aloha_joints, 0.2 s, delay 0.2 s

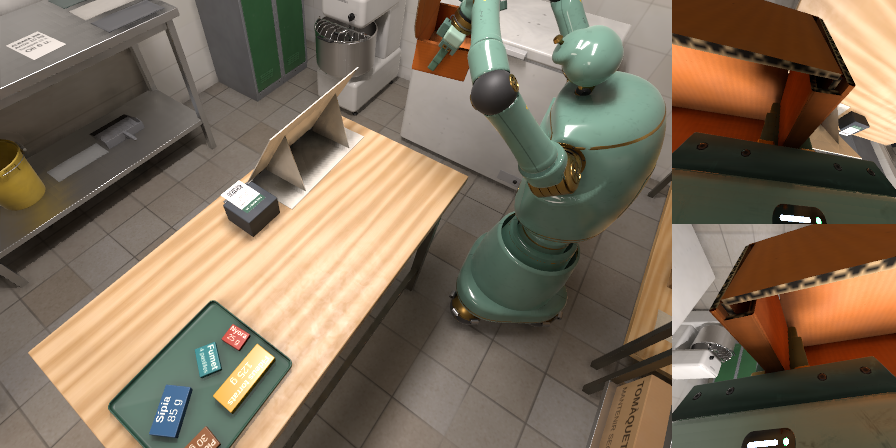R joints 152 29 -100 84 148 -114 84, 576 -145 324, 37 1 -93, -13 99 -4, 13. L joints 155 21 -98 86 153 -121 112, 541 104 329, 38 10 -92, -14 99 5, 13. Torso joints 165. Base. Camera 256 1093 911, 31 -50 -81, -85 -53 0
[2.708, 0.373, -1.718, 1.509, 2.662, -2.114, 1.950, 0.11, 2.661, 0.498, -1.741, 1.467, 2.588, -1.995, 1.471, 0.11, 0.165, 0.000, 0.000, 0.000]

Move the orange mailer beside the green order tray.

[2.709, 0.371, -1.716, 1.507, 2.664, -2.112, 1.951, 0.08, 2.665, 0.490, -1.749, 1.466, 2.588, -1.997, 1.484, 0.08, 0.165, 0.007, -0.013, 0.020]
